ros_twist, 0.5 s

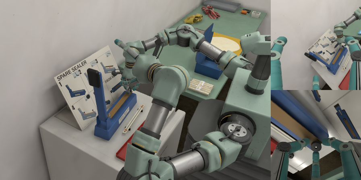R 604 -163 102, 0 0 -100, 25 -97 0, 35, tips 0 -26 146, 22 13 147, -22 13 147. L 429 206 519, 78 -57 -26, -59 -81 3, 142, tips 0 82 147, 71 -41 147, -71 -41 147. Base. Camera 102 903 968, 32 -74 -59, -90 -44 6

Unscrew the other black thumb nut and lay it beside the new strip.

right_twist: {linear: {x: 0.001, y: 0.000, z: 0.001}, angular: {x: -0.01, y: -0.01, z: -1.94}}
right_gripper: {position: 0.035}
right_thumb: {thumb_x: 0.000, thumb_y: 0.000, thumb_z: 0.000}
right_index: {index_x: 0.000, index_y: 0.000, index_z: 0.000}
right_middle: {middle_x: 0.000, middle_y: 0.000, middle_z: 0.000}
left_twist: {linear: {x: 0.000, y: 0.000, z: 0.000}, angular: {x: 0.00, y: 0.00, z: 0.00}}
left_gripper: {position: 0.142}
left_thumb: {thumb_x: 0.000, thumb_y: 0.000, thumb_z: 0.000}
left_index: {index_x: 0.000, index_y: 0.000, index_z: 0.000}
left_middle: {middle_x: 0.000, middle_y: 0.000, middle_z: 0.000}
cmd_vel: {linear: {x: 0.000, y: 0.000}, angular: {z: 0.000}}
